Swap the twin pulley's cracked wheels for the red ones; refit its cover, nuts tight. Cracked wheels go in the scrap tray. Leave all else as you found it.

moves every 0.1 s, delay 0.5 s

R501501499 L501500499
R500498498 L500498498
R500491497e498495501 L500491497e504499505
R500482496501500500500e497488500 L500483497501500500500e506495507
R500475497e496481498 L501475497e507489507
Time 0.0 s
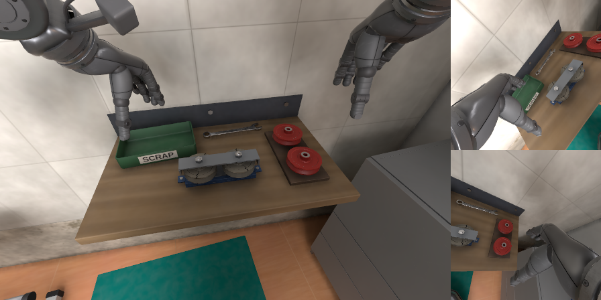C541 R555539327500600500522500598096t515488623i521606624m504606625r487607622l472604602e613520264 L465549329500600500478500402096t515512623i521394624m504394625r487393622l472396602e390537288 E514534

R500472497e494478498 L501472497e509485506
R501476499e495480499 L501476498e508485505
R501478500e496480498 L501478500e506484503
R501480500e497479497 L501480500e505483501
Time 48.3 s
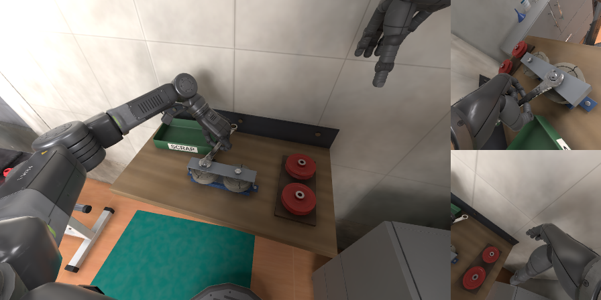C547 R567539336500600500523500597096t515488623i521606624m504606625r487607622l472604602e614524271 L497620363509599505414505550005t518467606i518440608m507455563r490457556l478458551e418577320 E514546

L481503506499484496500t501500500
L480502506500482503500t502498499i502511495
L480500505501482509500
L480500504502482512500
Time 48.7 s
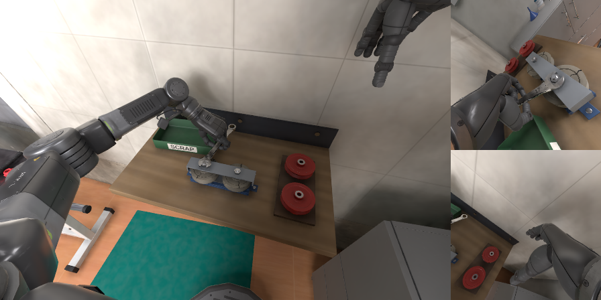C547 R567539336500600500523500597096t515488623i521606624m504606625r487607622l472604602e613524271 L495621363518598502409515539005t516466605i518437609m507455563r490457556l478458551e414579318 E514546

L483500502502484510500
L486501500501485506500t500498499
L489500499500488502500i501508496
L491500499500490500500t499495497i500506497
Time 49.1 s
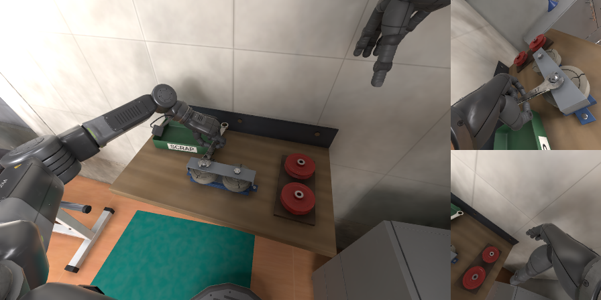C547 R566539336500600500523500597096t515488623i521606624m504606625r487607622l472604602e613524271 L491621365519598505403518519005t518465605i518436610m507455563r490457556l478458551e406580313 E514546

L493500499500492500500t499494497
L494501499500493500500i501506497
hold
hold
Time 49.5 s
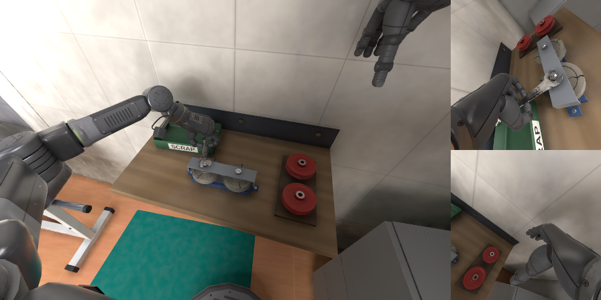C547 R567538336500600500523500597096t515488623i521606624m504606625r487607622l472604602e614524271 L486621365506599509400506498005t519468606i519440609m507455563r490457556l478458551e400576310 E514546

L500500500500502500500
L501500501500504500500
L501500501500504500500
L499500502
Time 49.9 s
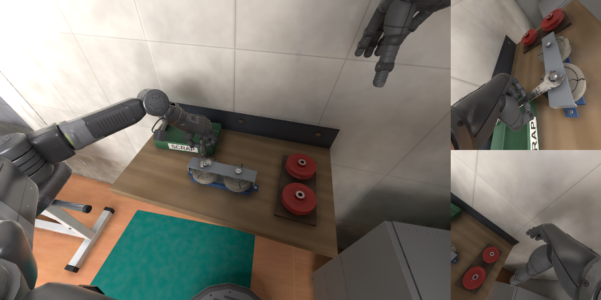C547 R567539336500600500523500597096t515488623i521606624m504606625r487607622l472604602e614524271 L483621365505599510401506487005t518467606i518439609m507455563r490457556l478458551e397575308 E514546

L497500503
L497500503
L497500502
L498500502
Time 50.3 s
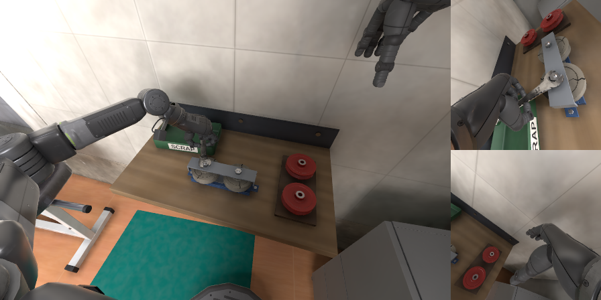C547 R567539336500600500523500597096t515488623i521606624m504606625r487607622l472604602e614524271 L484621365505599510401506490005t518467606i518439609m507455563r490457556l478458551e397575308 E514546

hold
hold
hold
L496499505
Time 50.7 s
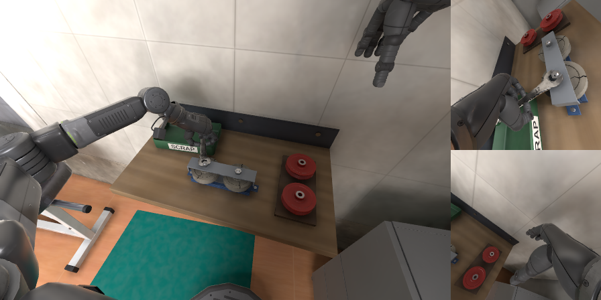C547 R567539336500600500523500597096t515488623i521606624m504606625r487607622l472604602e614524271 L484620366505599510401506490005t518467606i518439609m507455563r490457556l478458551e398575309 E514546

L494497509e509494508
L493492512
L494489511
L494485507500501500500
L492484500499503501500
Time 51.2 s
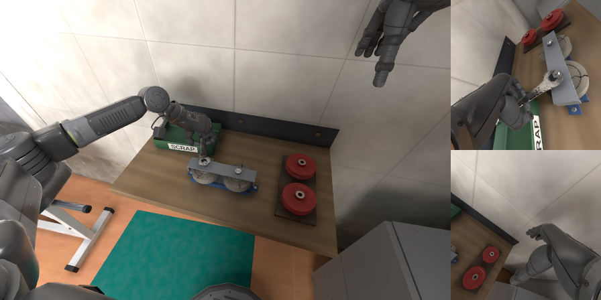C547 R567539336500600500523500597096t515488623i521606624m504606625r487607622l472604602e614524271 L483620367505599510401506490005t518467606i518439609m507455563r490457556l478458551e398575309 E514546

L482488492497510501500
L470493485494517502500
L458499480493524503500
L454501477494527503500
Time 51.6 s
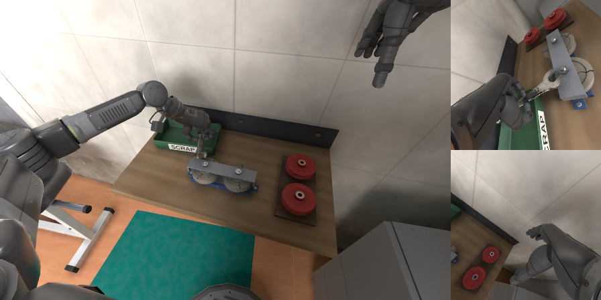C547 R567539336500600500523500597096t515488623i521606624m504606625r487607622l472604602e614525271 L482618371505599510401506491005t518467606i518439609m507455563r490457556l478458551e400573310 E514546

L453502476497528502500
L457504477501526500500
L470509483507517497500
L484514490512508493500
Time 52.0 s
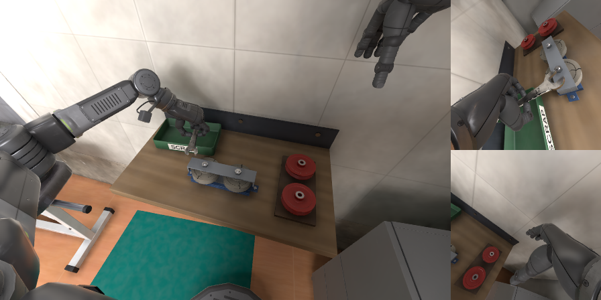C547 R567539336500600500523500597096t515488623i521606624m504606625r487607622l472604602e614525271 L475613369504600505400504502005t518467606i518439609m507455563r490457556l478458551e398571310 E514546

L493517494516502491500e480500480
L496518496517500490500
L497516497515500491500
L498512498512500493500t499495497i501505498
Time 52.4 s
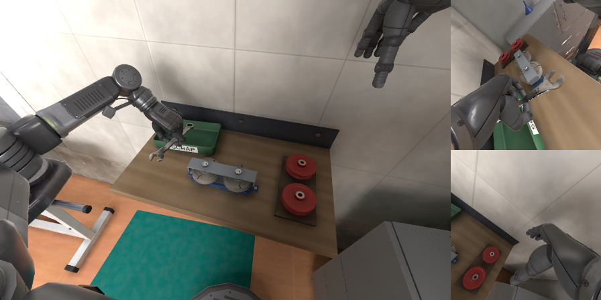C547 R567539336500600500523500597096t515488623i521606624m504606625r487607622l472604602e614525271 L459613359503600501407502537005t518467606i518439609m507455563r490457556l478458551e394571306 E514546

L498507499507500496500
hold
L499501500500500499500
hold
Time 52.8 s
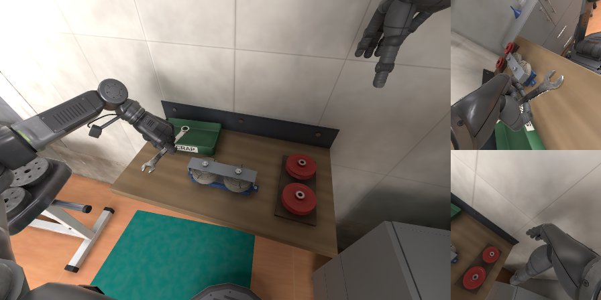C547 R567539336500600500523500597096t515488623i521606624m504606625r487607622l472604602e614525271 L455618357513597520410503544005t518467606i518439609m507455563r490457556l478458551e385571297 E514546

L498500500
hold
hold
hold
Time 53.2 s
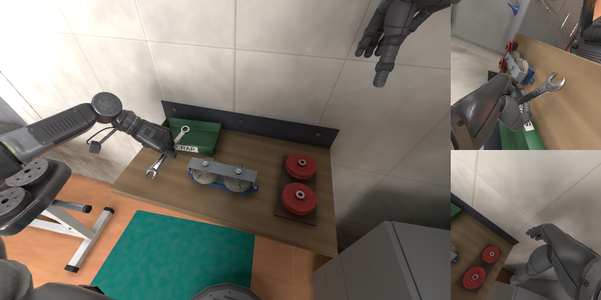C547 R567539336500600500523500597096t515488623i521606624m504606625r487607622l472604602e614525271 L455621357519593531411504545005t517466605i518438609m507455563r490457556l478458551e382571293 E514546

L498505500500498500500
L498508500500497500500
L498511499500496500500
L498511499500495500500
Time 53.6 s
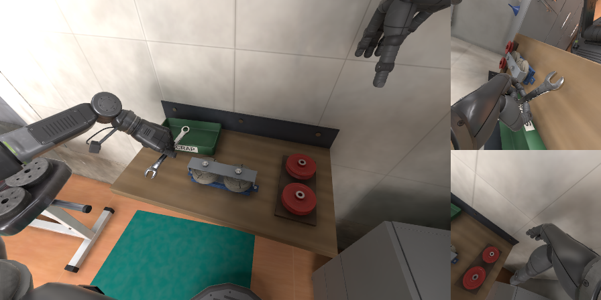C547 R567539336500600500523500597096t515488623i521606624m504606625r487607622l472604602e614525271 L455621357520593530411504544005t517466605i518438609m507455563r490457556l478458551e382571293 E514546

L498512499500495500500
L498511500500495500500
L498511500500496500500
L498510500
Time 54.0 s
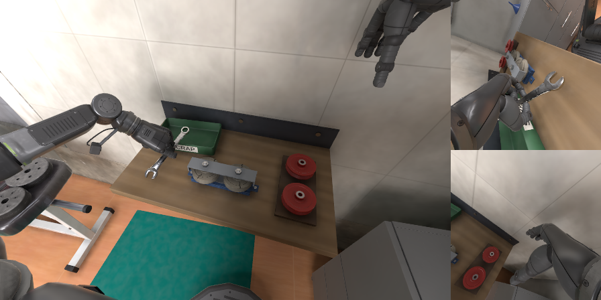C547 R567539336500600500523500597096t515488623i521606624m504606625r487607622l472604602e614525271 L455622357519593531410504543005t517466605i518438609m507455563r490457556l478458551e381571292 E514546

L498509500t501495497i501506497
L499508500
hold
hold
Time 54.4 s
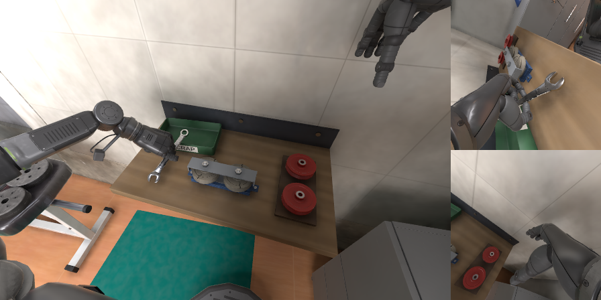C547 R567539336500600500523500597096t515488623i521606624m504606625r487607622l472604602e614525271 L455626357517593532407504537005t517466605i518438609m507455563r490457556l478458551e381572291 E514546

hold
hold
L498502499
L497502499
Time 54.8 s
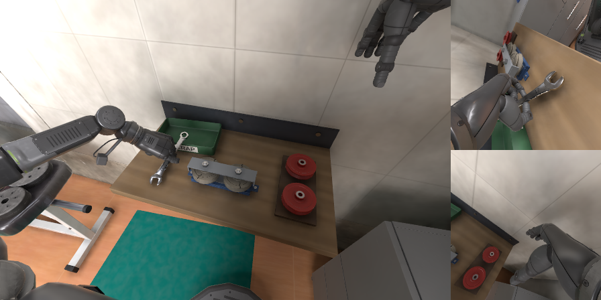C547 R567539336500600500523500597096t515488623i521606624m504606625r487607622l472604602e614525271 L455630358516593532406504535004t517466604i518438609m507455563r490457556l478458551e381573291 E514546

hold
L498502500
hold
hold
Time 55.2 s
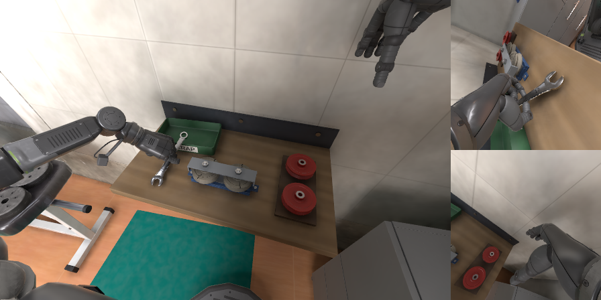C547 R567539336500600500523500597096t515488623i521606624m504606625r487607622l472604602e614525271 L455630357516593532406504535004t517466604i518438609m507455563r490457556l478458551e381573291 E514546

L498502500t500498499i500504499
Lt499500500i500500501
Lt500501500i500499500
Lt500502500i500499499
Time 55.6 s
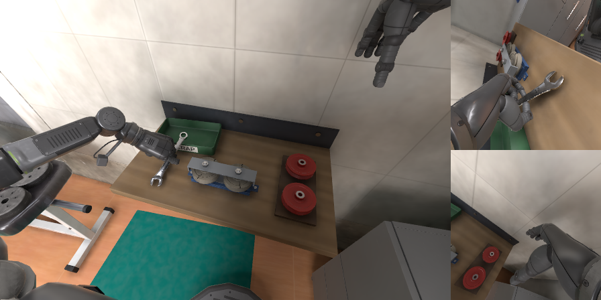C547 R567539336500600500523500597096t515488623i521606624m504606625r487607622l472604602e614525271 L455630357516593532406504535004t517466604i518438609m507455563r490457556l478458551e381573291 E514546

Lt500503501i500498499
Lt500504501i500497499
Lt500506501i500494499m500501504r500501504l500501503
Lt500504501i500497499m500502507
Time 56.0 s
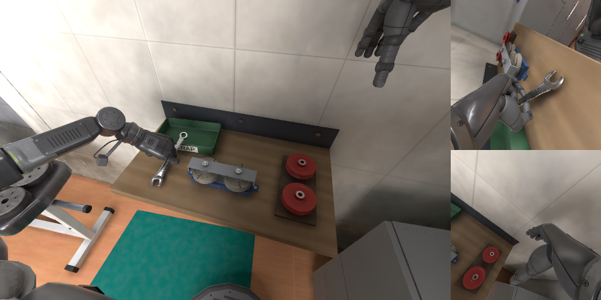C547 R567539336500600500523500597096t515488623i521606624m504606625r487607622l472604602e614525271 L454630357516593532406504535005t517466605i518437610m507455563r490457556l478458551e381573291 E514546

Lm500502508r500502507l501502506
Lm500500506l500501503
Lm500499504r499500503
Lm500499503r500500502l500500502
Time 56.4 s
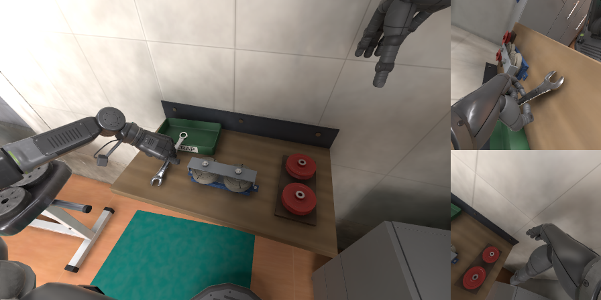C547 R567539336500600500523500597096t515488623i521606624m504606625r487607622l472604602e614525271 L454630357516593532406504535010t517470605i518434609m507455563r490457556l478458551e381573291 E514546

Lr500500502
hold
L499499500497500502500r500500502l501500502
L499496501491500504500
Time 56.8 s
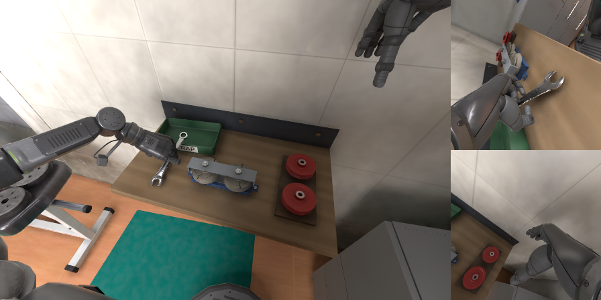C547 R567539336500600500523500597096t515488623i521606624m504606625r487607622l472604602e614525271 L454630357516593532406504535014t517473606i518432608m507457572r490459563l478460556e381573291 E514546

L500492502486500507500
L500490503483500509500l500501501
L500487503484500509500
L500484503486500507500
L500478501489502506500e517491520
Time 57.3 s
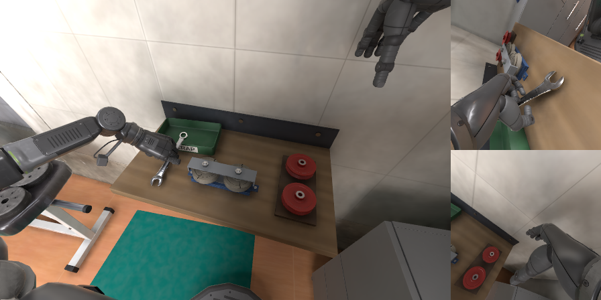C547 R567539336500600500523500597096t515488623i521606624m504606625r487607622l472604602e614525271 L454630357515594531406504535014t517473606i518432608m507456574r490459565l478460558e381573291 E514546

L502470499493504504500e514487518
L510470495497514502500e518489520
L523480489499529501500e530495527
L534489484499542500500e544499534
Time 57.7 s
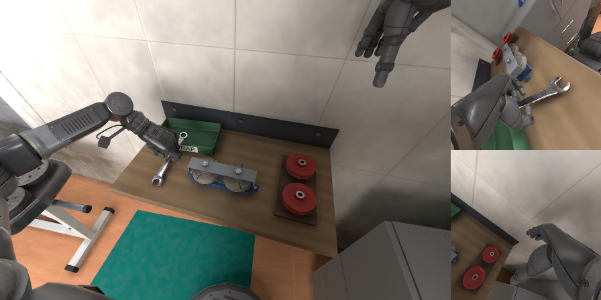C547 R567539336500600500523500597096t515488623i521606624m504606625r487607622l472604602e614525271 L455626357506599511406501534014t517473606i518432608m507456574r490459566l479461560e387574299 E514546

L540494483499548500500e553500536
L541496482500550500500e557499534
L540498481500550500500e558490531
L539497480500549500500e557476528
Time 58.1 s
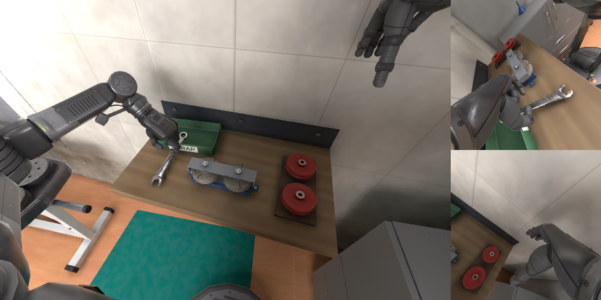C547 R567539336500600500523500597096t515488623i521606624m504606625r487607622l472604602e614525271 L456615357500600501409500541014t517473606i518432608m507456574r490459566l478461560e392570305 E514546

L537497481500546500500e558466525
L529502485500537500500e552469519
L516510492500521500500e537480511
L504513497e521490505
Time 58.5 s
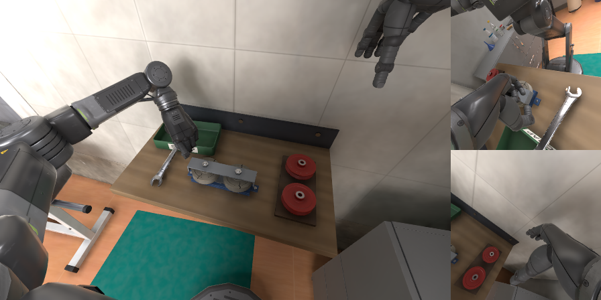C547 R567539336500600500523500597096t515488623i521606624m504606625r487607622l472604602e614525271 L471612351500600500448500586014t517473606i518432608m507456574r490459566l478461560e408570317 E514546

L499509500500501499500
hold
hold
hold
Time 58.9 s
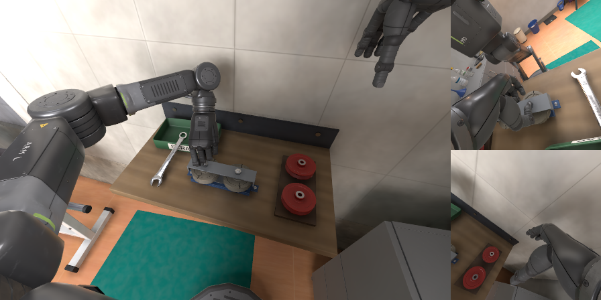C547 R567539335500600500523500597096t515488623i521606624m504606625r487607622l472604602e614524271 L486611344500600500509500600014t517473606i518432608m507456574r490459566l478461560e426560326 E514546

L499501499
hold
hold
hold
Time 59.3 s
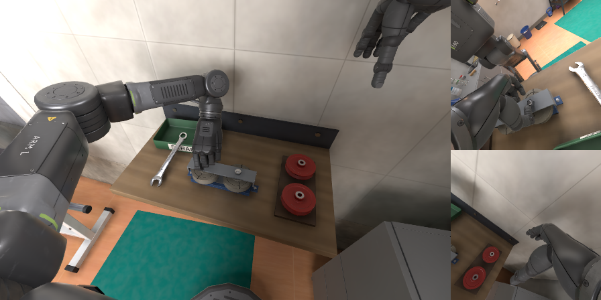C547 R567539336500600500523500597096t515488623i521606624m504606625r487607622l472604602e614524271 L487614343500600500515500599014t517473606i518432608m507456574r490459566l478461560e428558326 E514546

L499507499
L500513499
L500517499
L500515500
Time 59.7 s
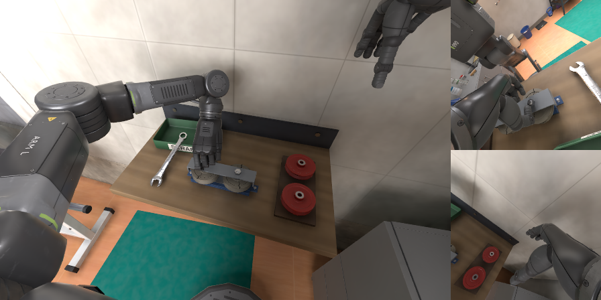C547 R567539336500600500523500597096t515488623i521606624m504606625r487607622l472604602e614525271 L487614343500600500515500599014t517473606i518432608m507456574r490459566l478461560e428558326 E514546

L499510499
hold
Li499500500
Li499500500
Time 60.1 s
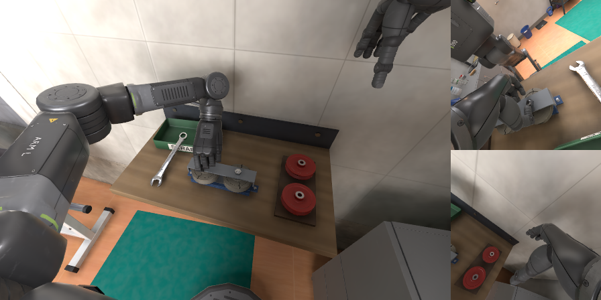C547 R567539336500600500523500597096t515488623i521606624m504606625r487607622l472604602e614525271 L487617343500600500515500599014t517473606i518432608m507456574r490459566l478461560e428559326 E514546

hold
Lt500495500i500505500
hold
hold
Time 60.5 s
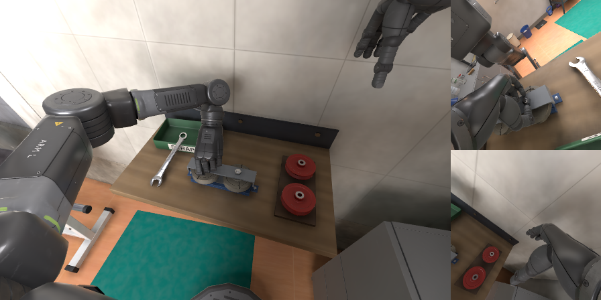C547 R567539336500600500523500597096t515488623i521606624m504606625r487607622l472604602e614525271 L488620343500600500515500599014t517473606i518432608m507456574r490459566l478461560e429561326 E514546

Lt500503500i500505500
Lt500503500
Li500505500
Li500505500
Lt500499500i500501500
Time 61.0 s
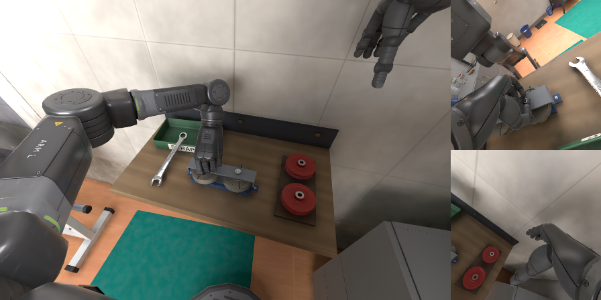C547 R567539336500600500523500597096t515488623i521606624m504606625r487607622l472604602e614525271 L487620343500600500515500599009t517470606i518437607m507456574r490459566l478461560e429561326 E514546

Lt500497499i500502499m500500499r500500499l500499499
Lt501494498i501504497m500500497r500500497l501500497
Lt501494498i501505497
Lt501495498i501507497m500500497r500500497l501499497
